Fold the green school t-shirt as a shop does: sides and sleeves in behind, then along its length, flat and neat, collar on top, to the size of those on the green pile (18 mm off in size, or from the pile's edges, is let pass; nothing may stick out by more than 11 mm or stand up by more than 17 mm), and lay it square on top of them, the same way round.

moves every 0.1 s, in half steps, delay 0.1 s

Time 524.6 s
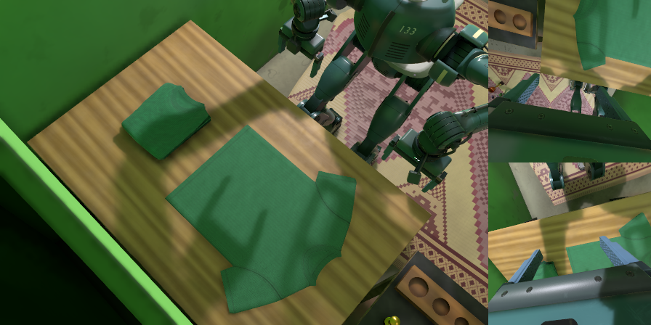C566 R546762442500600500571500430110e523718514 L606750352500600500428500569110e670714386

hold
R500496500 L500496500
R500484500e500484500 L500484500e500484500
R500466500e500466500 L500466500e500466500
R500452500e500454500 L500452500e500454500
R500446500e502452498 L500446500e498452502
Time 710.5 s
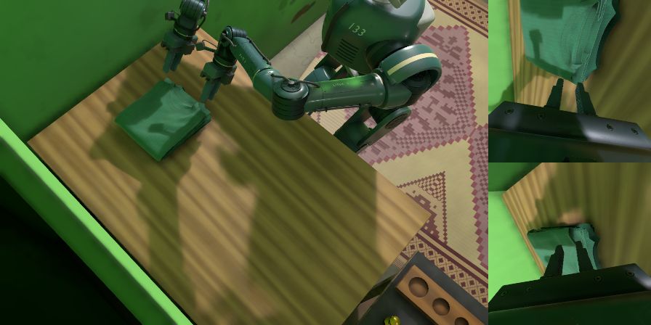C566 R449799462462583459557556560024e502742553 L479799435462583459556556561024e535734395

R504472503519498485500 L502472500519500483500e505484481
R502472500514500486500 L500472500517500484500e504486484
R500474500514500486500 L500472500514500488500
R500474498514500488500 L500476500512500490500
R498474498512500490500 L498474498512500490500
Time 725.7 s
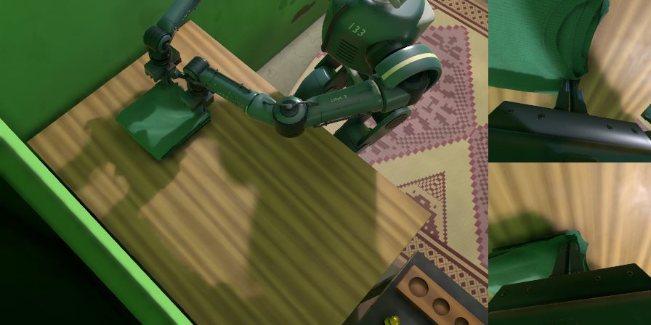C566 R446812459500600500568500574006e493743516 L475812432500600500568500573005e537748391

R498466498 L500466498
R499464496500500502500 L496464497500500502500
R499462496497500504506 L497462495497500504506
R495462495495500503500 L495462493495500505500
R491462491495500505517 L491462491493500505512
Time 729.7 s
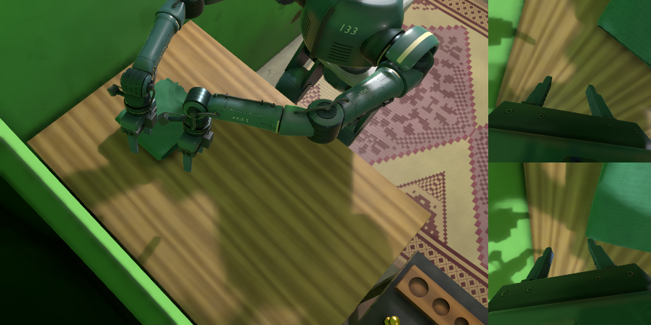C566 R436783389489596475535528590066e470732473 L473783374489596475535528589066e553730378

hold
R495500507500502500489 L500500500
R488500514500504500478
R483502520502506500500
R483502522502508500480
R482504526502510498500
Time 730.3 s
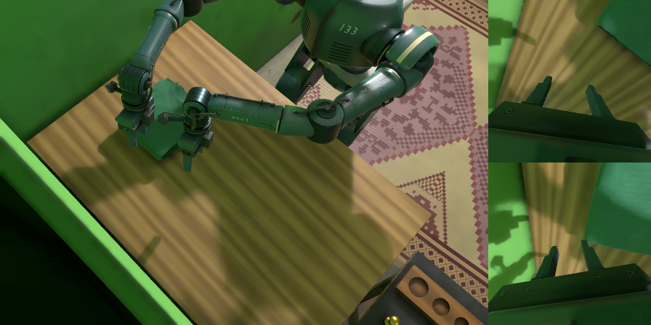C566 R433784392488596476538527589040e469732475 L473783374489596474535528589066e553730378

R482506528502510498487
R480508527502510500500
R479510529502510500487
R479512531502510498500
R477514531502512498494
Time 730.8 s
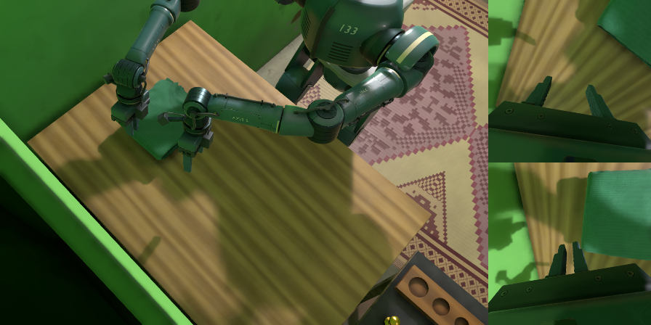C566 R428785400486597478546525585011e467732480 L473783374489596474535528589066e553730378

R477514531502512500500
R479516531502512500500
R479518531502512500500
R479518531502512498500
R479518531502512498500
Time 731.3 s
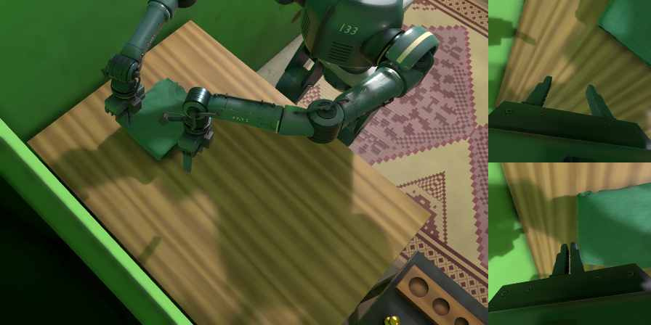C566 R422790408485597482555524580005e465734485 L473783374489596474535528589066e553730378

R479520531502510498500
R479524533502508498500
R479528533500508498500
R481530531500508498500
R483532530500506498500
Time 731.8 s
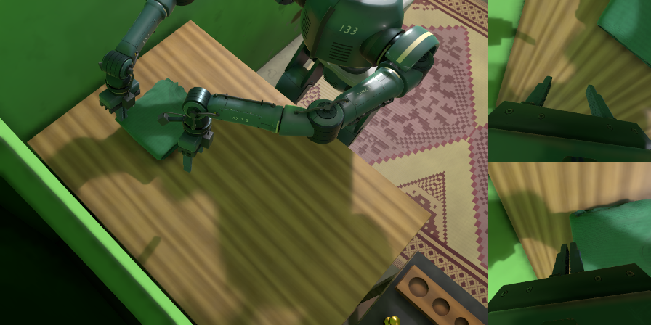C566 R417796416485598484562522575005e463737489 L473783374489596474535528589066e553730378

R486534524500506498500
R491534519500506500500
R494536513500504500500
R499536508500502500500
R500536502
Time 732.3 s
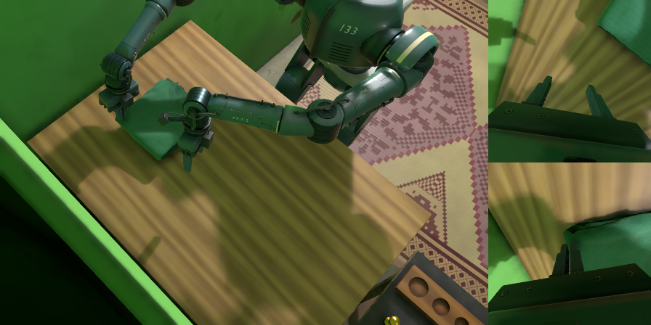C566 R414805422485598485566521572005e463741493 L473783374489596474535528589066e553730378

R500536502
R500532502
R500528502
R500518500
hold
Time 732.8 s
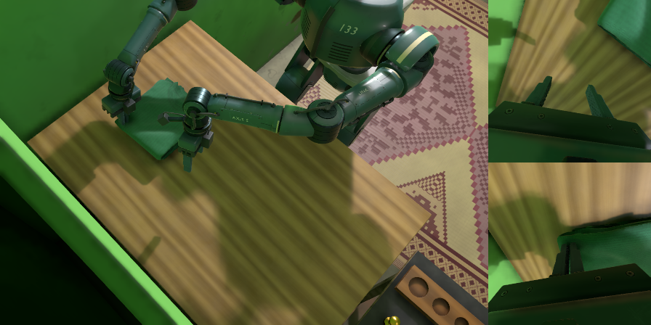C566 R414813422485598485566521572005e463745492 L473783374489596474535528589066e553730378

hold
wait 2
R500494500
R502484502
R502474502
R500466502
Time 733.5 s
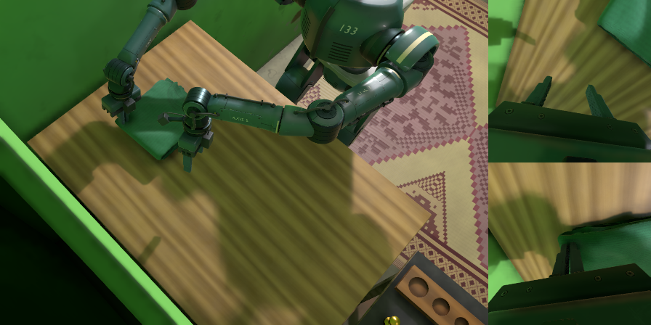C566 R414811422485598485566521572005e463744493 L473784374489596475535528589066e553730378

R502464500
R502464500500500500512
R504462503498500502500
R506462503495500503524
R507460505495500505500
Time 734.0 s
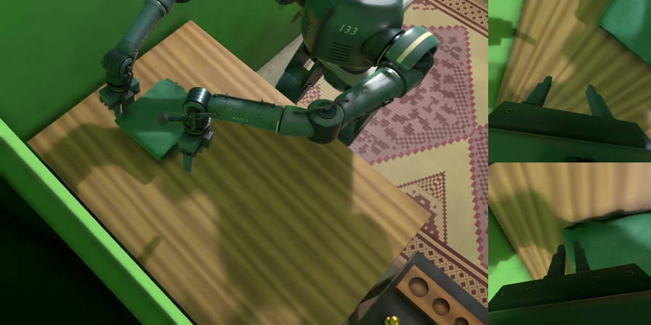C566 R415802423484597484566522572021e462740495 L473783374489596475535528589066e553730378

R510462504495500505524
R512464504495500505500
R514466504495500505524
R516468504495500503500
R516468504495500503518
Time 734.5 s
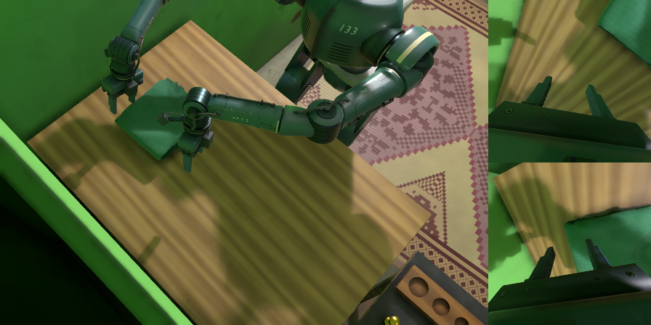C566 R418792424479596480565529571063e461736503 L473783374489596474535528589066e553730378

R514472504495500503500
R514476504495500503500
R514480504495500503500e501482520
R512486504e500486512
R508492503
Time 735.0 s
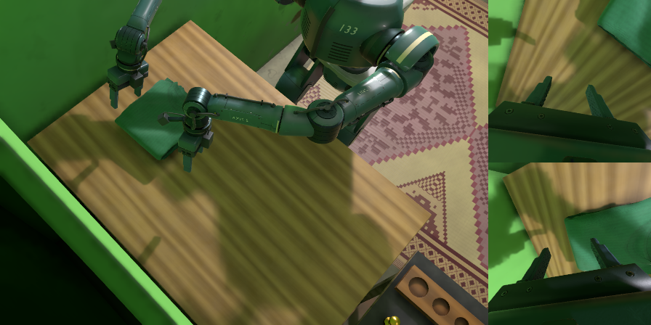C566 R422785425476594476564534569077e461732509 L473783374489596475535528589066e553730378

R502498500500500500500
hold
hold
B499500500
B492500500
B479500500
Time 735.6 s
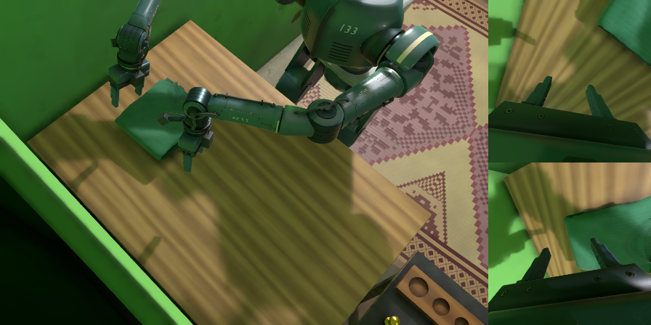C566 R422785425476594476564534569077e461731510 L474784375489596475535528589066e553730378

B464500500
B451500500
B443500500
B439500501
B440500501
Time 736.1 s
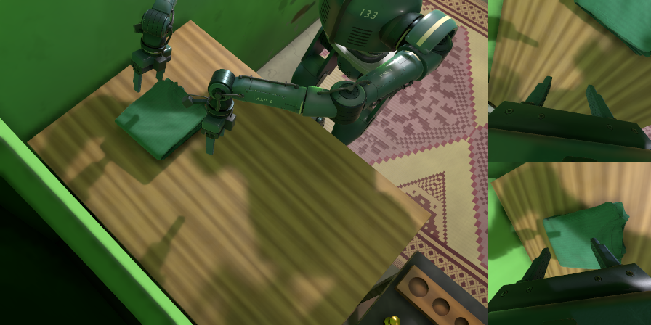C566 R439785441476594476564534569077e476731523 L490783390489596475535528589066e568730391

B444500501
B455500500
B467500500
B483500500
hold
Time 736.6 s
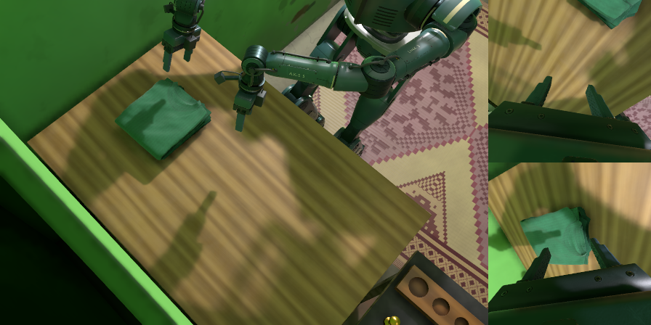C566 R458784457476594475563534569077e496731540 L509783406489596474535528589066e588730409

hold
hold
hold
hold
hold
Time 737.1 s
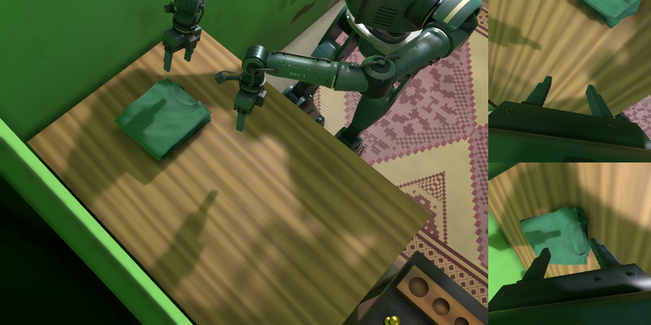C566 R457784457476594475563534569077e496731541 L509783406489596474535528589066e589730409

hold
hold
hold
hold
hold
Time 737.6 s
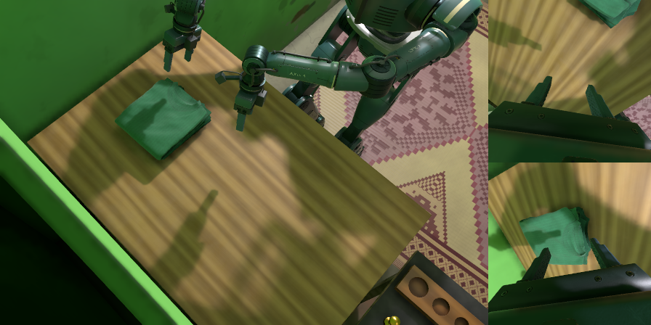C566 R457785457476594476563534569077e496731541 L509783406489596474535528589066e589730409

hold
hold
hold
hold
hold
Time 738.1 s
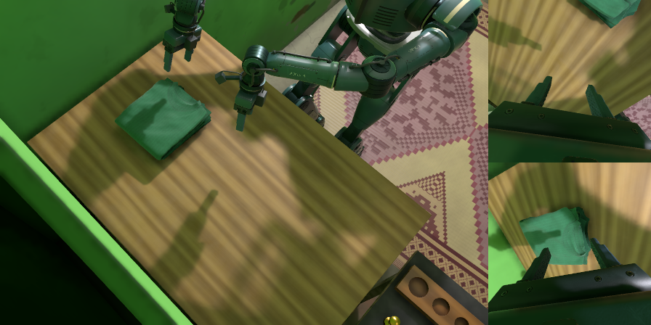C566 R457785457476594476563534569077e496731541 L509783406489596474535528589066e589730409

done
